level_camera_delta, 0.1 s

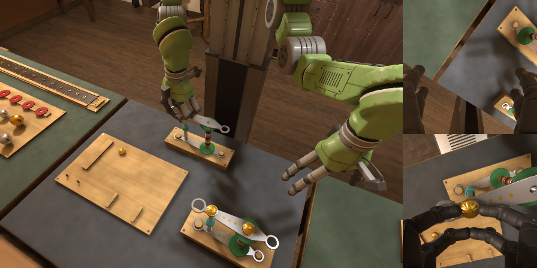R -61 510 497, 0 100 0, 74 0 -67, 20, tips 18 -17 131, 18 18 131, -18 6 130, -18 -6 130. L 279 459 247, 0 100 0, -99 0 -16, 126, tips 18 74 147, 18 -74 147, -18 -74 147, -18 74 147. Base. Camera 1540, 1 77 64, 100 -1 0

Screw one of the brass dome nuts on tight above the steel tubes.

R496500508500556500485t500507496i500489495m500491495r500509495 L500500500500500500500
